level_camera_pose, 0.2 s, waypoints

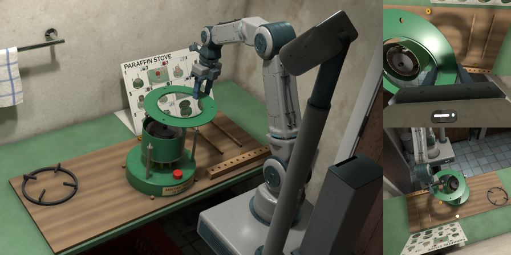R 149 952 1551, -6 100 -6, 71 8 70, 50. Base. Camera 1253, 7 58 81, 99 -12 0
R537738638494600494571508570050 B500500500

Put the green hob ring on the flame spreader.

R528738629494600493566509574030
